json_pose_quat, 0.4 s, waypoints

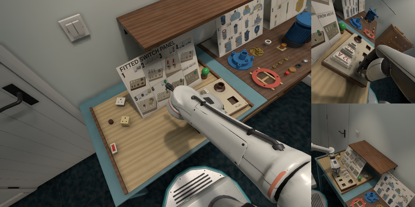R 453 -135 82, 0 -1 -100, 0 -100 1, 0, tips 22 61 175, 33 72 177, 9 70 175, -14 58 83, -30 58 75. Base. Camera 262 146 701, 49 -17 -85, -46 -89 -9
{"arm": {"position": [0.453, -0.135, 0.082], "rotation": [0.005, 1.000, 0.002, -0.001], "gripper": 0.000, "thumb": [0.022, 0.061, 0.175], "index": [0.033, 0.072, 0.177], "middle": [0.009, 0.070, 0.175], "ring": [-0.014, 0.058, 0.083], "little": [-0.030, 0.058, 0.075]}, "base": [0.000, 0.000, 0.000]}

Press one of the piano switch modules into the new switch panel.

{"arm": {"position": [0.454, -0.123, 0.106], "rotation": [0.004, 1.000, 0.011, -0.003], "thumb": [0.025, 0.089, 0.162], "index": [0.029, 0.057, 0.171], "middle": [0.008, 0.060, 0.170], "ring": [-0.014, 0.061, 0.079], "little": [-0.030, 0.059, 0.073]}}
